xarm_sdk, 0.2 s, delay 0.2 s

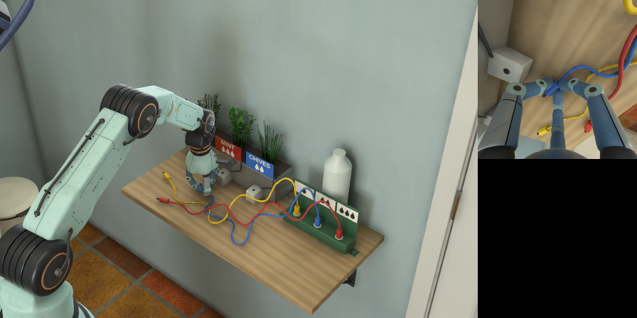R 524 327 15, 6 2 -100, -96 -28 -6, 11, tips 0 -17 146, 9 6 144, -10 7 145. Base. Camera -115 -1028 1290, 38 69 -62, 87 -49 0
arm.set_servo_cartesian([524.1, 326.7, 14.9, -176.4, 0.1, -73.5])
arm.set_gripper_position(66)
arm.move_thumb(0.0, -17.2, 146.3)
arm.move_index(9.2, 6.3, 144.1)
arm.move_middle(-9.9, 7.1, 144.9)
base.move(0.0, 0.0, 0.0)

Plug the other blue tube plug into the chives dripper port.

arm.set_servo_cartesian([524.1, 326.6, 16.1, -176.6, 0.1, -73.4])
arm.set_gripper_position(0)
arm.move_thumb(0.0, -9.9, 143.3)
arm.move_index(4.9, 2.5, 142.2)
arm.move_middle(-3.7, 2.0, 141.9)
base.move(-0.1, -0.1, 0.0)
